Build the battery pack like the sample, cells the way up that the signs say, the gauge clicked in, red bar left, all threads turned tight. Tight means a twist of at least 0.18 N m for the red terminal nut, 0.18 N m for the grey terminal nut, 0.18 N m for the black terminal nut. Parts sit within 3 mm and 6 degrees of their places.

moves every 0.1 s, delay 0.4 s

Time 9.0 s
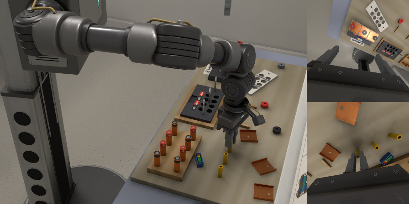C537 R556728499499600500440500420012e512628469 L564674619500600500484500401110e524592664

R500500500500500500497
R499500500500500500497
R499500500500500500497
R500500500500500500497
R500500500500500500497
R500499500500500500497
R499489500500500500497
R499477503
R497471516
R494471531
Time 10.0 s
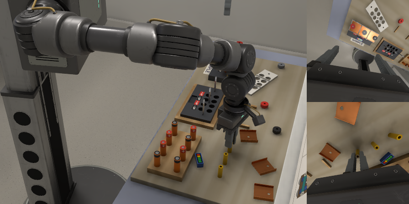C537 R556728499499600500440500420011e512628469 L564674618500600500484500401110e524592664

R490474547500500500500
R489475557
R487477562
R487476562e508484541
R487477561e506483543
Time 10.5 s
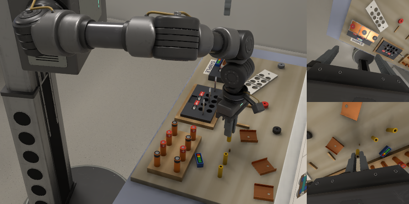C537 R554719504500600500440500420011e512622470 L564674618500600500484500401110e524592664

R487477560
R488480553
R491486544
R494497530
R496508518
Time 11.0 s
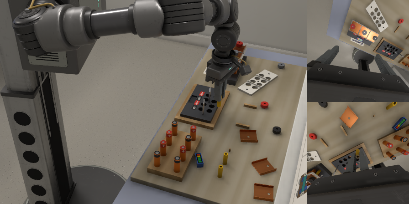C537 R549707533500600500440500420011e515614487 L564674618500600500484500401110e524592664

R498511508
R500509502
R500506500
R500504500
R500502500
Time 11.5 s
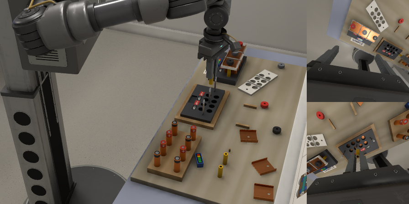C537 R545703552500600500440499420011e517613502 L564674619500600500484500401110e524592664

hold
hold
hold
R499501500
R499503501
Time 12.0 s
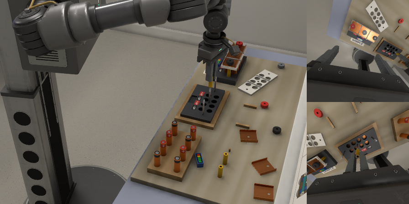C537 R545706553499600500440500420011e517615503 L564674619500600500484500401110e524592664

R500505501
R500508500
R500516500
R499525500
R500532500
R500533500
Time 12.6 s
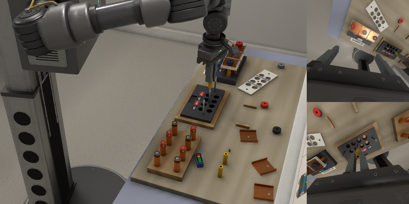C537 R545707553500600500440500420011e518616503 L564674619500600500484500401110e524592664

R500526500
R499516500
R499507500
hold
hold
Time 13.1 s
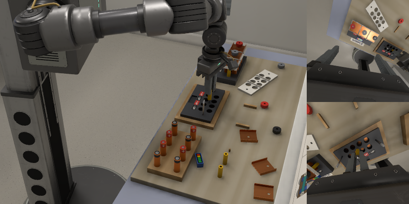C537 R545720553499600500440499420011e519624504 L564674618500600500484500401110e524592664

hold
R499501500500500500506
hold
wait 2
R500493500
R500482500
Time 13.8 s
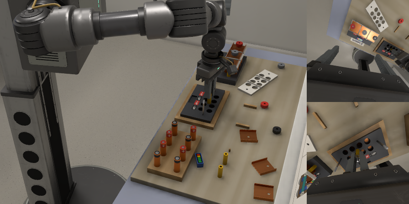C537 R545723553500600500440500420011e520627504 L564674619500600500484500401110e524592664

R499473498500500500515
R497471496e496477494
R491477487500502500500e496480485
R481487475500505500500e495486469
R471494462500507500500
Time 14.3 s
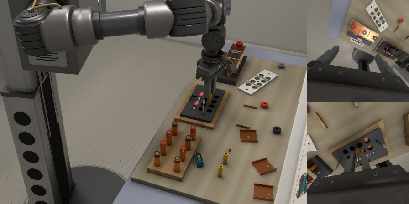C537 R545721553500600500440500420017e519625504 L564674619500600500484500401110e524592664

R465497452500509501500
R461497448500510501500
R459497447500510500500
R461497450500509500500
R465497455500508501500e480496455
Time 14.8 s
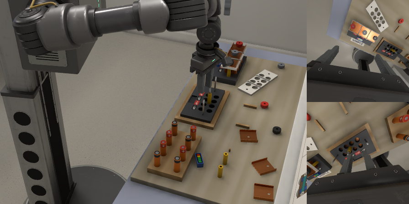C537 R538711545500600500436500423032e517617493 L564674619500600500484500401110e524592664

R473500465500507501500e483497466
R481504476499505501500
R489509486
R496514494
R499513498500500500500
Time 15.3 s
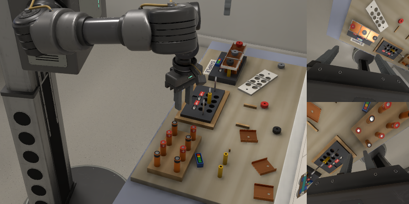C537 R520710521500600500425500434032e509616466 L564674618500600500484500401110e524592664

R500508500
hold
hold
hold
R500508501
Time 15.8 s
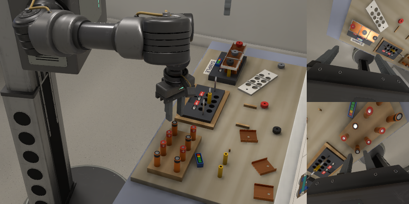C537 R514714514499600500422499438032e506619460 L564674619500600500484500401110e524592664

R501516501
R500518500
R500514500500500500481
R500509500
hold
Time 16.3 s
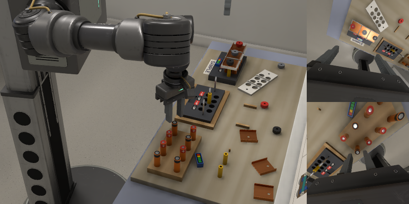C537 R514716514500600500422500438032e506620460 L564674619500600500484500401110e524592664

hold
hold
hold
R500500500500500500495
hold
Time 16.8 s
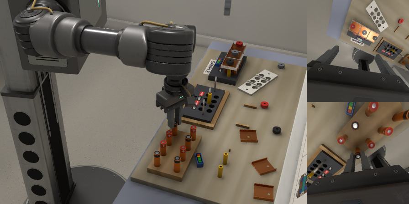C537 R515722514499600500422499438017e508625461 L564674618500600500484500401110e524592664

hold
R500488500
R500476501
R503472505500502500500
R507476512500504500500
R517480526500509500500e509484526
R526482540500514500500e515486541
R533483553500518500500e518488551
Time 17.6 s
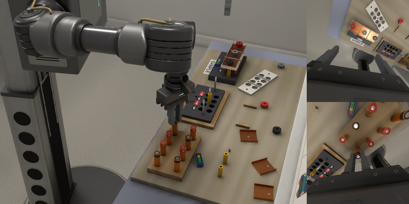C537 R515718514500600500422500438017e507622460 L564674618500600500484500401110e524592664

R536482558500519500500e515483557
R537481558500520499500e511481562
R536481556500519499500e508485561
R532484550500517499500e506494554
R526491542501514499500e504500545
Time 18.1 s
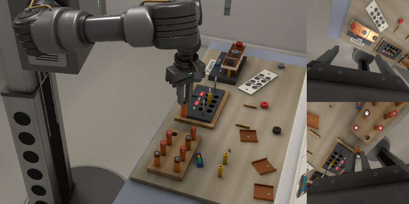C537 R524708528499600500412499452017e512615474 L564674618500600500484500401110e524592664

R518507527501510499500
R510523514500506500500
R504533504500502500500
R501533501
R500524500
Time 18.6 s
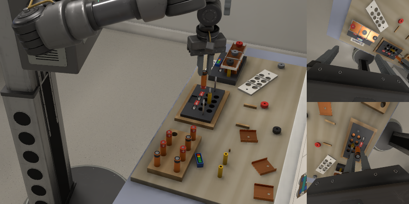C537 R540700554499600500402499481017e516609502 L564674619500600500484500401110e524592664

R499513500
R499506500
R499504500
R499503499
hold
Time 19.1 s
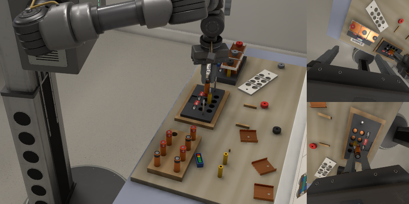C537 R543713557499600500401499486017e518619507 L564674618500600500484500401110e524592664

R500500500
hold
hold
hold
R500501500
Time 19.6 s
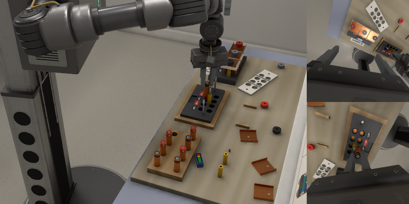C537 R543715557500600500401500485017e519621507 L564674618500600500484500401110e524592664

R500503500
R500505500
R500506500
R500509500
R500512500
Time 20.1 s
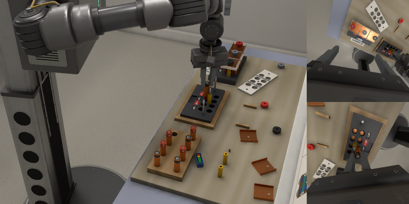C537 R543715558500600500401500485017e519621507 L564674619500600500484500401110e524592664

R500511500
R500507500
R499503500
R499501500
hold
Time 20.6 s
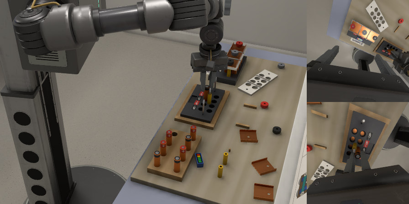C537 R543719558500600500401500485017e519624507 L564674619500600500484500401110e524592664

hold
R500500500500500501510
R500500500500500501506
hold
hold
R500498500
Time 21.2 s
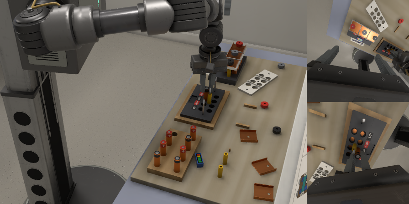C537 R543721558500600500401500485017e519625508 L564674619500600500484500401110e524592664

R500488499
R499476497500500500509
R496467488
R492467476e494472474
R488477458
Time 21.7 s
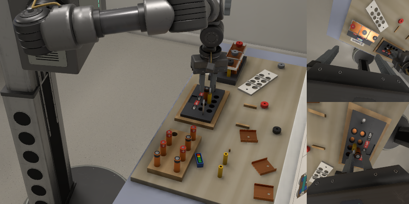C537 R543721558499600500401499485023e519625508 L564674619500600500484500401110e524592664

R485491446500500500500
R483501438
R482503436500500500500
R481504436e481497441
R482504440
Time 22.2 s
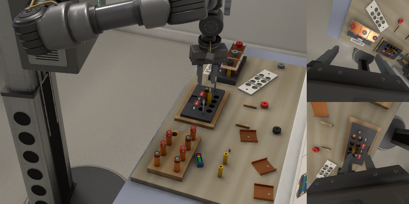C537 R541708549499600500401499485032e517615498 L564674619500600500484500401110e524592664

R485507450
R488510461
R493514477
R497515489
R499511498
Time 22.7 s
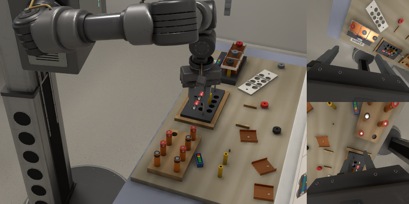C537 R532709519500600500401500485032e509614469 L564674618500600500484500401110e524592664

hold
hold
hold
R501508501
R501515502
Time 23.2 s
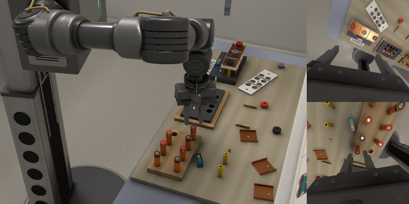C537 R528715508499600500401499485032e505618459 L564674618500600500484500401110e524592664

R501518502
R500514500500500499482
R499509500
R499504499
R500501500
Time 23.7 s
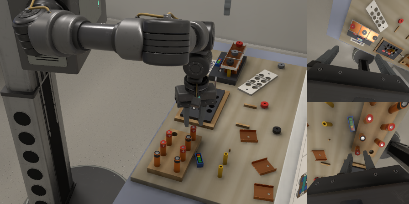C537 R528718509499600500401499485032e506620460 L564674618500600500484500401110e524592664

R500501500500500500494
hold
hold
hold
hold
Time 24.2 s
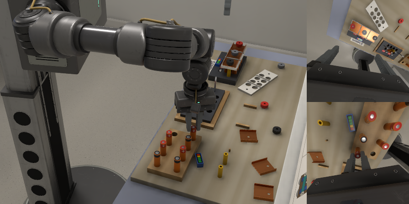C537 R529722509500600500401500485017e507623460 L564674618500600500484500401110e524592664

R500488500e498488501
R501473502
R506456512
R511449524
R518453541
R524465554e515477552
R528481563e519489562
R529493564e518497566
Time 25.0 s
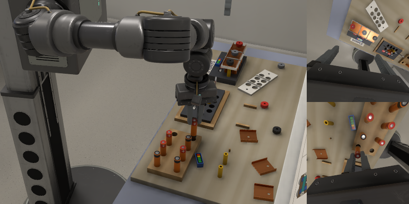C537 R529713510500600500401500485017e506616461 L564674618500600500484500401110e524592664

R525512557
R521528546
R513537529
R507535514
R502526504
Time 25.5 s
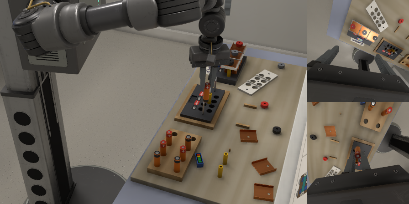C537 R541698535499600500401499485017e513607485 L564674619500600500484500401110e524592664

R500515500
R500507499
R500505499
hold
hold
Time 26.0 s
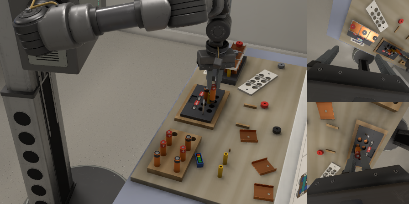C537 R547712549500600500401500485017e518618500 L564674619500600500484500401110e524592664

hold
hold
R499501501
R499503501
R499505501
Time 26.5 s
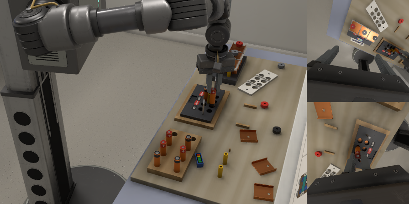C537 R547715548500600500401500485017e518620500 L564674619500600500484500401110e524592664

R500506500
R500509500
R500512500
R500511500
R500507500
R500503500
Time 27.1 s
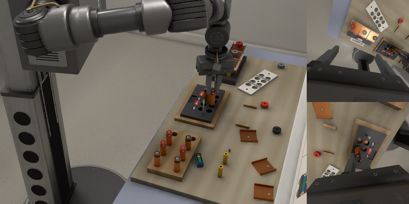C537 R547716549500600500401500485017e519621501 L564674619500600500484500401110e524592664

R499501500
hold
hold
hold
R500500500500500500510
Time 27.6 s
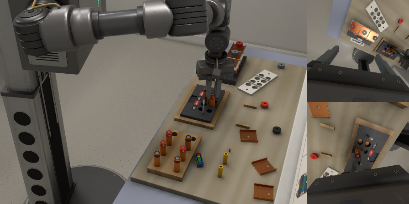C537 R547721549500600500401500485017e519624501 L564674619500600500484500401110e524592664

R500500500500500500506
hold
hold
R499494499
R499483498
R496475490500496500509e495477487
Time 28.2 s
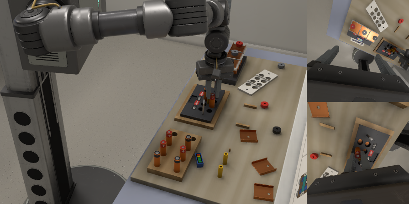C537 R547721549500600500401500485023e519625501 L564674619500600500484500401110e524592664

R490473475500489500500
R483479459500482500500
R478488446500478501500
R475496440500475501500
R475499439500474501500e480488444
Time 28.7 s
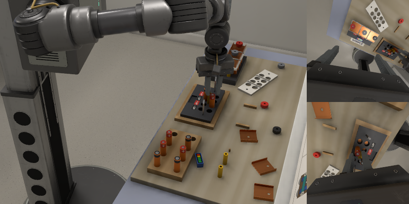C537 R546716548500600500401500484023e518620499 L564674619500600500484500401110e524592664

R475499440500474500500e476488445
R475499440500474500500
R476502444500476501500
R479506451499479501500
R485510464499485500500
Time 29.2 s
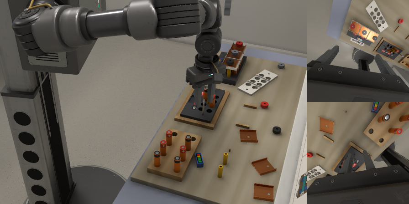C537 R536710523500600500414500449032e511612475 L564674618500600500484500401110e524592664

R492513480500491500500
R497512493
hold
hold
R500500500
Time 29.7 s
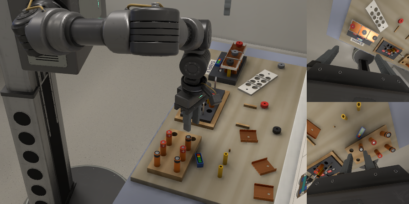C537 R525712498500600500438500422032e499611453 L564673618500600500484500401110e524592664

hold
R500501500
R500508501
R501515502
R500518501e506510505
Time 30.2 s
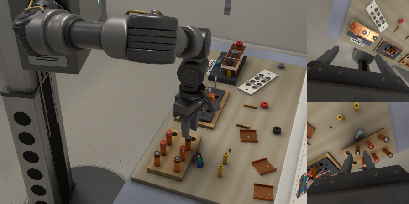C537 R525715496500600500440500420032e499613451 L564674618500600500484500401110e524592664

R500515500499500500482
R500509500
R500503500500500500500
hold
R500500500500500500495
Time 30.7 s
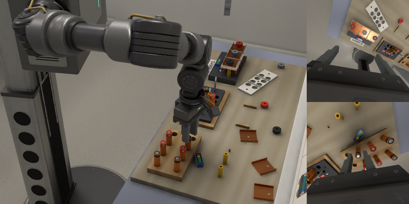C537 R525720497500600500440500420032e500616452 L564674618500600500484500401110e524592664

hold
hold
hold
hold
R500488500
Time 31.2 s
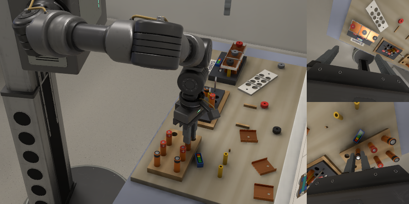C537 R525722497499600500440499420017e501617453 L564674618500600500484500401110e524592664

R500475500
R501462504500498500500
R503458510500495500500
R510464525500487500500
R517475541500479500500e515480537
R524485554500473501500e523485551
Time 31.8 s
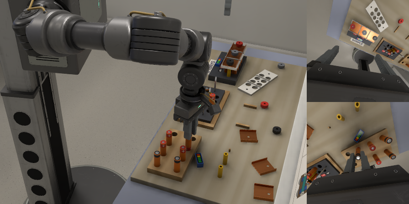C537 R525716497500600500440500420017e500615452 L564674618500600500484500401110e524592664

R527487561500470500500e524489557
R527488563500469500500e521491559
R526488562501468500500e517493561
R526488562501468500500e513493563
R526489561501469499500
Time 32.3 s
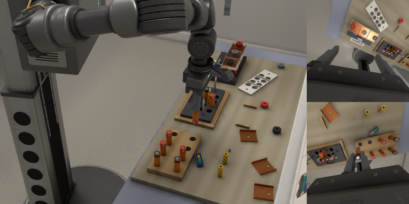C537 R532702513499600500467499406017e504604465 L564674618500600500484500401110e524592664

R524495557500472499500
R520505549500475499500
R514522533500483500500
R508536517501491500500
R503539505501496500500
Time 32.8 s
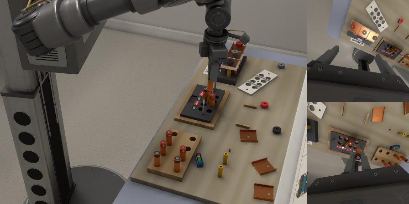C537 R545697543499600500519500402017e512600495 L564673618500600500484500401110e524592664

R500533500
R500521499
R499512500
R499505500
R499504500
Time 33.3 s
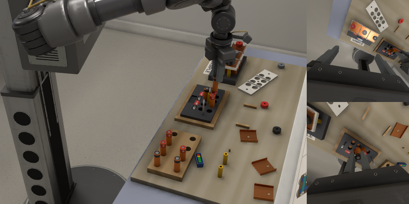C537 R551709555499600500540500408017e516609512 L564674618500600500484500401110e524592664

hold
hold
hold
hold
R500501499
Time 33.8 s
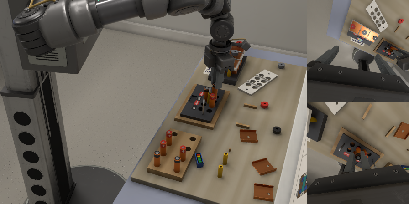C537 R550715556499600500540500408017e517614512 L564674619500600500484500401110e524592664

R501503498
R501505499
R500507500
R499510500
R499512500
R500510500e502510499
R500507500e502510498
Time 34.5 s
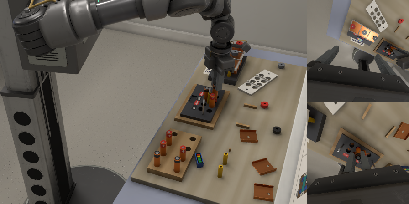C537 R551716555499600500540500408017e517615512 L564674618500600500484500401110e524592664

Re502509497
hold
hold
hold
R500501500500500500510
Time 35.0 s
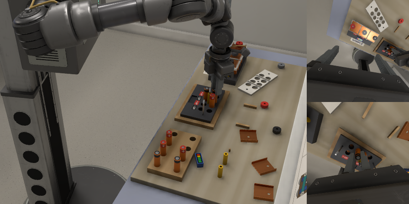C537 R551720555499600500540500408017e518619512 L564674619500600500484500401110e524592664

R500501500500500500506
hold
R500500500
R500493500
R499481499
R494473493500500500509
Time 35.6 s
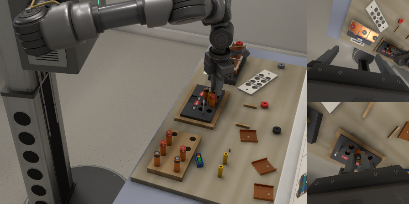C537 R551721555500600500540500408025e519621511 L564674619500600500484500401110e524592664

R486473482
R476480469
R467489456e492481450
R461496449e489484444
R459499446
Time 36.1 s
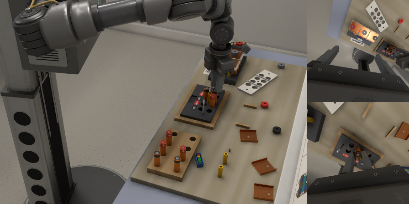C537 R550715554500600500540500408023e518616510 L564674619500600500484500401110e524592664

R458500446
R458500447
R458500447
R459499447e475495449
R463501452e475497455
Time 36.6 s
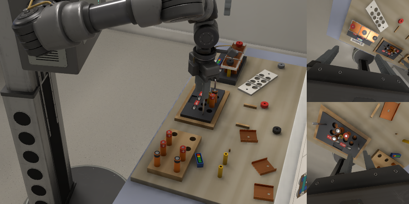C537 R535710534500600500540500408032e513608486 L564674618500600500484500401110e524592664

R469505461e479501463
R479510474
R490514486
R496513495e501516493
R499508499
